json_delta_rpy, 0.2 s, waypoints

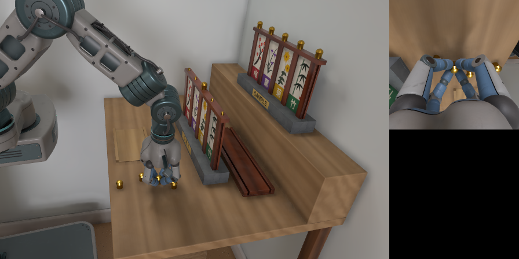R 439 -238 41, 3 20 -98, -62 77 14, 14, tips 0 -16 156, 17 0 157, 0 16 157, -16 0 157. Base. Camera 250 -878 595, 35 79 -50, 93 -36 9

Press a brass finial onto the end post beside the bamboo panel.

{"arm": {"position": {"x": 22.3, "y": 2.2, "z": 60.0}, "rotation": {"roll": -1.1, "pitch": 0.6, "yaw": -14.9}, "grip": 0.00, "thumb": {"thumb_x": 0.0, "thumb_y": 20.4, "thumb_z": -12.4}, "index": {"index_x": -31.1, "index_y": 0.0, "index_z": -20.9}, "middle": {"middle_x": 0.0, "middle_y": -31.6, "middle_z": -22.0}, "ring": {"ring_x": 30.4, "ring_y": 0.0, "ring_z": -20.9}}, "base": {"forward": 0.2, "left": 0.0, "turn_left": 0.0}}
